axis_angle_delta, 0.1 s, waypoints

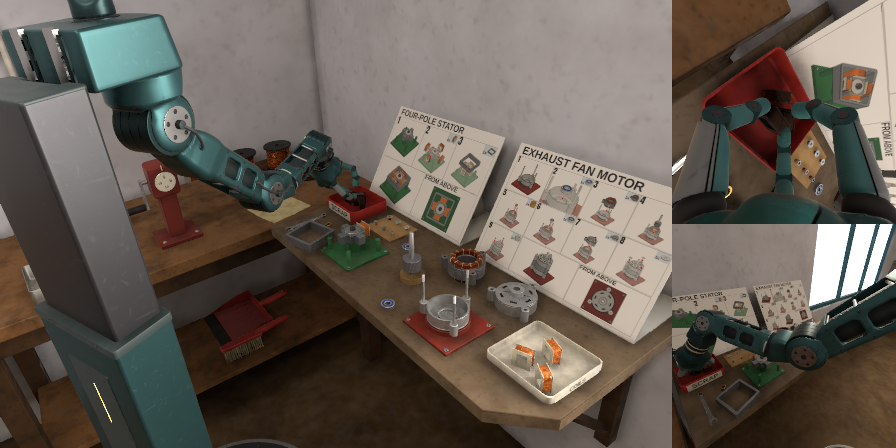R 726 55 73, 61 -28 -74, -2 -94 34, 33, tips 0 -28 153, 16 10 149, -24 14 152. Base. Camera -423 -743 732, 70 53 -49, 56 -82 -9

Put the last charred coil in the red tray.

position: 0.0 0.0 -2.2; rotation: 0.51 0.41 0.75 0.9; gripper: 1.8; thumb: 0.0 0.7 -0.2; index: 0.0 0.0 0.0; middle: 0.8 -0.3 -0.2
